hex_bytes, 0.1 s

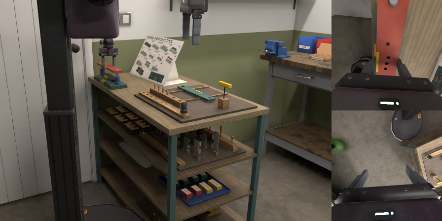R 77 125 1040, 0 100 0, -18 0 98, 110. L -350 436 2083, 0 100 -1, 86 1 51, 56. Base. Camera 1361, 0 33 95, 100 -1 0

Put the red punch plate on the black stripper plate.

80080080080080080000D808801850800800800952800800800
